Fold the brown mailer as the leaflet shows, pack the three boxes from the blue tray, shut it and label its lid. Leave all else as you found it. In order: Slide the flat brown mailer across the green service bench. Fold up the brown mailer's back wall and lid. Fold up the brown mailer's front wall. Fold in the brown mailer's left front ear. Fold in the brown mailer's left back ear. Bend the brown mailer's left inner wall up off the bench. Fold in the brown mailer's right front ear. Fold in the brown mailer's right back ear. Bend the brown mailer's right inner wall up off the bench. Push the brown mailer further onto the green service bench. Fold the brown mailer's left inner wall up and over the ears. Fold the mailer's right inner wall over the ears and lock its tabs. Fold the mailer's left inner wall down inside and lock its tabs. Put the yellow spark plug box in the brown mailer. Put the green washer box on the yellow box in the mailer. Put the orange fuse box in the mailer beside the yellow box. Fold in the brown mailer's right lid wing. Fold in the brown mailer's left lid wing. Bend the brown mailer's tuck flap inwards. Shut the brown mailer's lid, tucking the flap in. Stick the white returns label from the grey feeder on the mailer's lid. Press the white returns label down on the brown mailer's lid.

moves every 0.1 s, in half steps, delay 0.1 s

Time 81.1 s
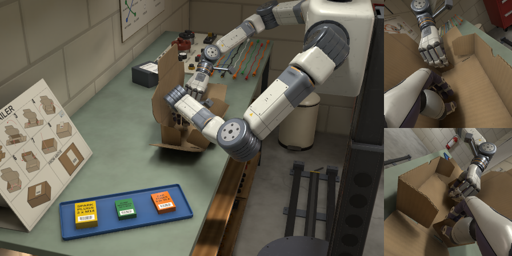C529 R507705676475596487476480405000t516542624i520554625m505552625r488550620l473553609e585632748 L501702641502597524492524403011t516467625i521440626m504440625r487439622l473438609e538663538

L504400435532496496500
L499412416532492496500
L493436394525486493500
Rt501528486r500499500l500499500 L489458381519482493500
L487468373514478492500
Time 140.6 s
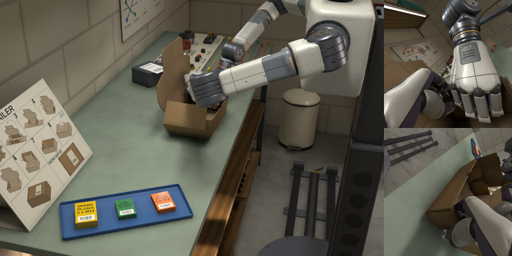C529 R527709693469593517475510404006t515536623i521558624m504556623r487559621l473558609e596618756 L511695694499583555504555417012t515466624i521439625m504439624r487439621l472437609e516639572

Lm500501502
hold
hold
Rt502511497i499495498 L500498492t500512500i500489500m500491501r501490500l500490500
Rt503521492i499490496m500495497r500499500 L498470478496500499500t500524500i500476499m500474501r501479500l500481501
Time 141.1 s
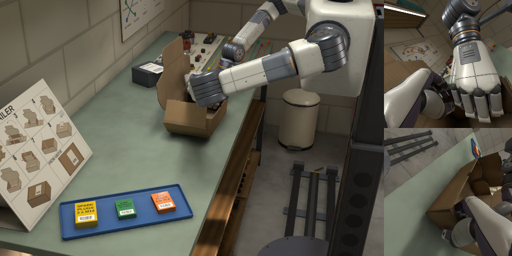C529 R527709693469593517475510404006t515536623i521558624m504556623r487559621l473558609e596618756 L511695693499584554504554416015t515468624i521437626m504438626r487437621l472435609e516638571

R498502501t504528488i499486494m500492496r501498499 L494438452500502500500t500526500i500473499m501471500r500474500l499477500
R500504500 L490416422504504499500m500482499r500482500l500485500
R499506498500500500500i500485494m501491496r500498500l500499500 L489416402506506498500i500494500l501493499
R499508498r500499500 L487424394506508498500t500503500l501497499
R500510500 L480444385506510498500l501498499
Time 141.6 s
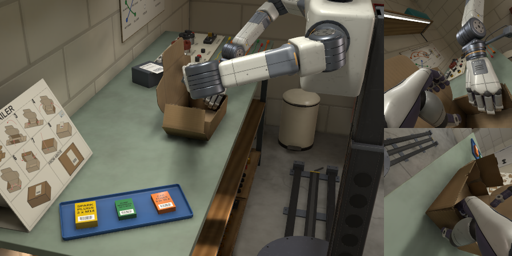C529 R527709693469593517475509404003t515538623i522557624m505556623r488556620l473557609e596618756 L509677675501582557501557418067t515494624i521412625m504411625r488412622l473414610e513621552

Ri498485494r500499500 L476464378508512498500m500501500
L475476374508514498500
L474480370508514498500l499496499
L475484372510514497500e534464419
L475490372510514497500e541500413
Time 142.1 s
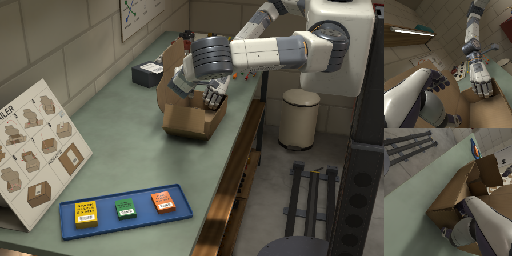C529 R527709693468593517475509403003t515538623i520557624m505556623r488556620l473557609e596618756 L504669644507578563494563423067t515494625i521412625m504412625r488412622l473411609e518602533

L477516374512514497500e544538414
Re498502499 L480544377512516497500e540560432
Rm500491495r500498500 L482568383514516496500e527562460
L485582396514516496500
L492602438512514497500
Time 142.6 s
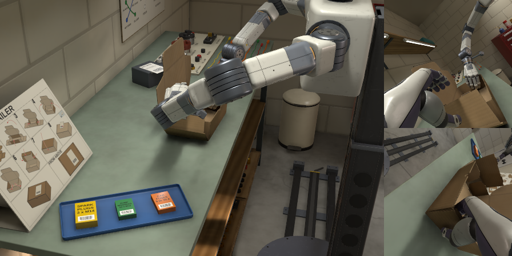C529 R527709693468593517475509403003t515538623i520557624m505556623r488555621l473557609e596618756 L500679615517570570486572432067t515494625i521412625m504412625r488412622l473410609e526614518

L500612485510512497500
Rr500497499 L510582529506508498500
L516536552
L516502562500500500500
L518494561
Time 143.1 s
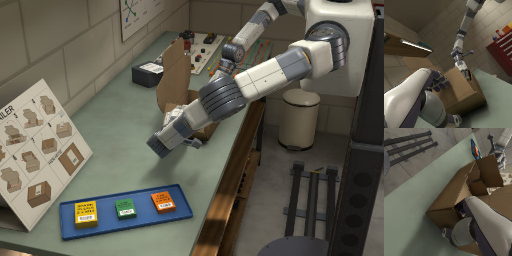C529 R527709693468593517476509403003t515538623i520557624m505556623r487555621l473557609e596618756 L502694620522566572483575436067t515494625i521412625m504412625r488412622l473410609e523627527

L518490561496500501500e486492524
L518492561494500502500e486490524
L519496563490500503500m500499500e483488529
L518504561485500504500
L513518557475500509500
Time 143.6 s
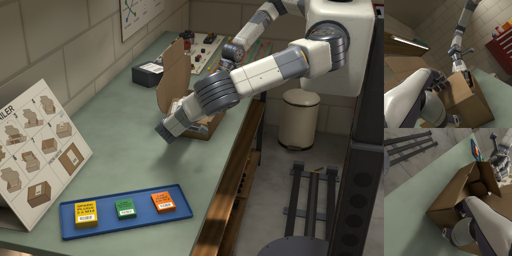C529 R527709693468593517476509403003t515538623i520557624m505556623r487555621l473557609e596618756 L507693635521571567482570431067t515494625i521412625m504412625r488412622l473410609e519624534

L512530546470500510500
L505524528477500506500
L501512510488500503500
hold
L501502502t500498500m500501500
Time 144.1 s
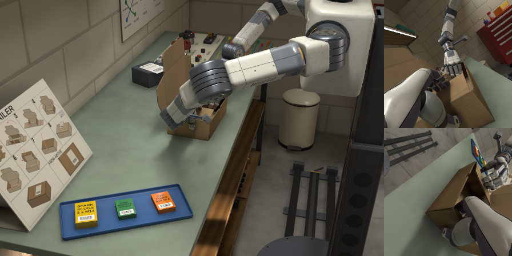C529 R527709693468593517476509403003t515538623i520557624m505556623r487555621l473557609e596618756 L508698641517581556479558421069t515496624i521412625m504411625r488412622l473410609e516621540

hold
Rt504526489r501497499 L503516505479502506500t500499500i500506500m501500500r500505500l500504500
L509544510440508516500m500499500
L507552511427508521500t500499500i500501500m500501500r500505500l500505500e468404608
L499538504445506519500t500492500i500502500m500502500e482428588
L495522497468502512500l500501500e493458553
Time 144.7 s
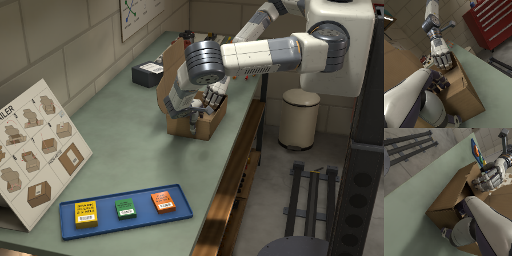C529 R527709693468593517476509403003t515538624i520557624m505556623r488554621l473557609e596618756 L510705641510597524471525408066t515495624i521415625m504411625r488417622l473415609e511607555

L496514493477502508500t500492500i500504500m500503500l500502500
L497514495481500505500t500494500i500505500m500504500r500501500l500503500
L497512497485500504500t500495500i500506500m500505500l500504500
L497510497488500503500t500495500i500506500m500504500l500504500
L498508494490500503500t500495500i500506500m500504500r500501500l500504500
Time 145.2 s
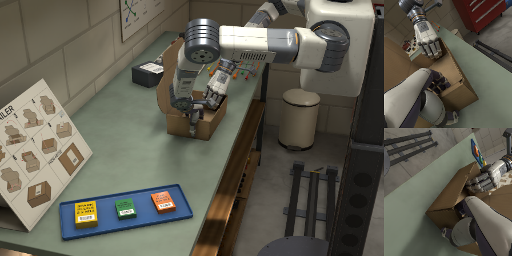C529 R527709693468593517476509403003t515538624i520557624m505556623r488554621l473557609e596618756 L509708639504600507469508405051t515484624i521420625m504417625r488418622l473419609e511600565

L496506493i500505500m500504500l500504500
Rr500496498 L497506495495502503500t500496500i500505500m500504500l500504500
L496506493t500496499i500506499m500504499r500501500l500504500
L497504495494500502500t500496499i500506499m500504499l500503500e501496502
L496502493494500502500t500496499i500506500m500504500l500503500
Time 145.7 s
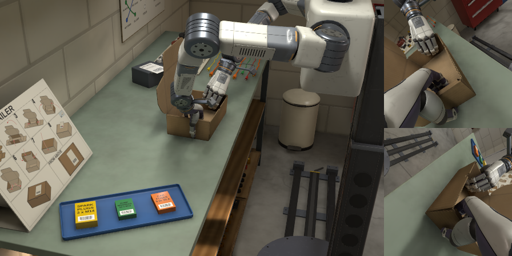C529 R527709693468593517476509403003t515538624i520557624m505556623r487554621l473557609e596618756 L508710638502600502469502405039t515478624i521424625m504423625r488419622l473426609e511599567

L496500493r500501500
L496500493t500498500i500506500l500502500
L497500495t500496499i500507499m500503499r500501500l500502500
Lt500495499i500508499m500504499r500501500l500503500
Lt500494499r500502500
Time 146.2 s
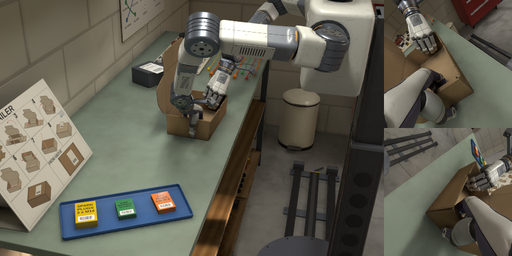C529 R527709692469593517476509403003t515538624i520557624m505556623r487554621l473557609e596618756 L508710636502600500469500405032t515473623i521426626m504425625r488420622l473429609e511598567

Lt501495499i500509498m500504499
Lt501494499i500510498m500505499r500502500l500501500
Lt501494499i500510498m500505499r500502500l500502500
Lt500493498i499510498r500502500
Lt500492498i499511498m500505499r500502500
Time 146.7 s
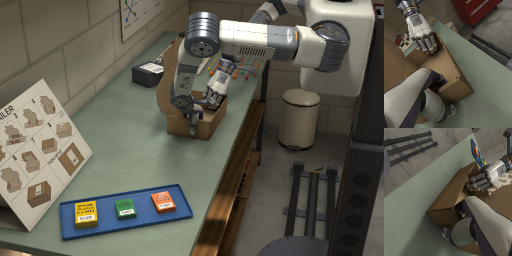C529 R527709692468593517476509403003t515538624i520557624m505556623r487554621l473557609e596618756 L508710636502600500468500405024t516468622i521429625m504428625r488423622l473432609e511598567

Lt501491498i499512498r500503500l500501500
Lt501490497i500513497m500506499
Lt501488497i500514497m500507499r500503499l500501500
Lt501487496r500503499l500502500
Rt504525489r501495498 Lt501485495i499515496m500507498
Lt502484494m500507498r500502500
Lt502482494i499516496m500508498r500502500
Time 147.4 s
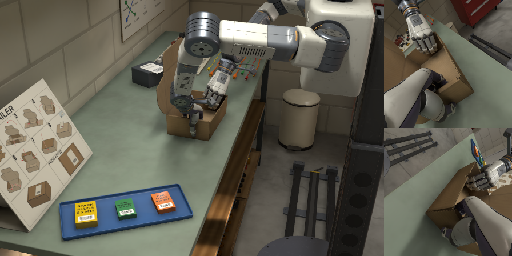C529 R527709692468593517476509403003t515538624i520557624m505556623r488554621l473557609e596618756 L508710636502600500468500405023t515468623i521430626m504429625r488428621l473434609e511598566

Li500517496
Lt502481493m500509498r500502500
Lt502480492i500518495r500502500l500502500
Lt502478491i499519495m500510497r500502500
Lt502476490r500502500
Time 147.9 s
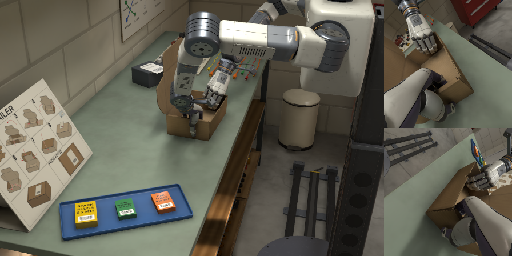C529 R527709692468593517476509403003t515538624i520557624m505556623r488554621l473557609e596618756 L508710636502600500468500405019t516466622i521432626m504432625r488431621l473435609e511598566

Lt503476490i499518494m500509497r500502500l500502500
Lt503475490r500502500
Lt503474489i500517494m501507498r500503500l500502500
Ll500502500
Lt503477489i500512496m500506498r500503500
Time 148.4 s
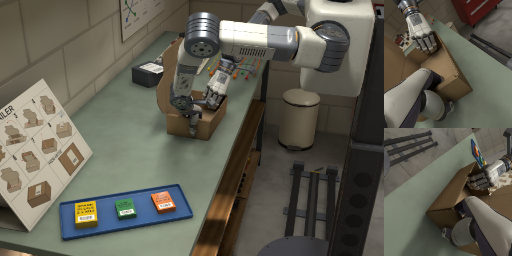C529 R527709693469593517476509403003t515537624i520556624m505555622r488554620l473557609e596618756 L507710635501600500469500405004t515460621i521441624m504440623r488434621l473438609e511598566

Lm500505499l500502500
Li499513496r500502500
L502494506r500502500l500502500
L502488506m500505498r500502500
L502488506r500502500
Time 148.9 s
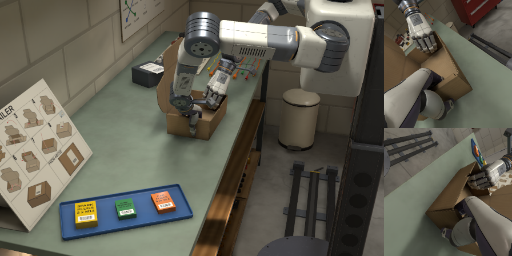C529 R527709693469593517476509403003t515537624i520556624m505555622r488553620l473557609e596618756 L507709635501600500469500405004t516460621i521442625m504441624r488438621l472440609e511597566

L502492506t503475488i499514495m500506498r500502499l500502499
Lr500502499
hold
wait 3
L502510501501500504500t503478491i499512496l501501500
L506518500503500512500t502483493i499509497m500504498r500500501
